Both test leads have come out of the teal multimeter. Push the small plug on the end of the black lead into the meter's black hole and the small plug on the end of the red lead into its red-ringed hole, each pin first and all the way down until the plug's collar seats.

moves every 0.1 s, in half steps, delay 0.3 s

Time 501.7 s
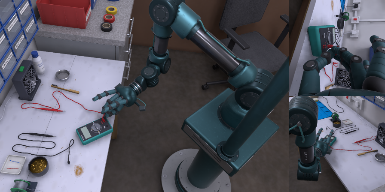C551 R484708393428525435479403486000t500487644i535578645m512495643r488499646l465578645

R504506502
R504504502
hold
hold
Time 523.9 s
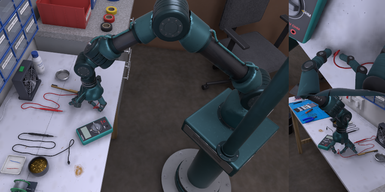C551 R470720409508600496408509539065t500476648i535603628m512604628r488515645l465603628

hold
R497502502494502499500
R493502504490502499500
R493502507489502497500
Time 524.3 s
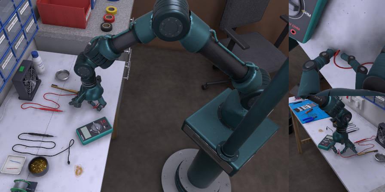C551 R470720409508600496408509539057t500484645i535603628m512604628r488517646l465603628

R493502504489500497500r500501501
Rr500501502
Rr500503503
Rr500505503
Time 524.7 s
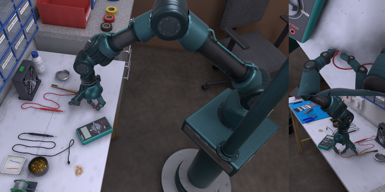C551 R469720409509599491409512540055t500486645i535603628m512604628r488515646l465603628

Rr500507503
Rr500509503
Rr500511502
Rr500512502
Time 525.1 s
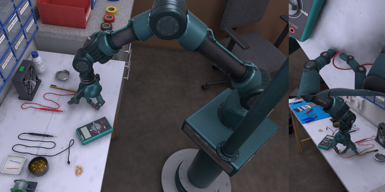C551 R468720410510599489409514539054t500486645i535603628m512604628r488514647l465604628

hold
Rr500512502
hold
R502504499507502503500r500510503
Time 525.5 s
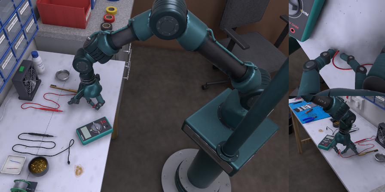C551 R469720410510599489409514539056t500486645i535603628m512604628r488516646l465603628

R502504496512502504500r500507503
R504504495516502507500r500504503
R502506496515502505500r500501502
R503504498509502504500r500498502
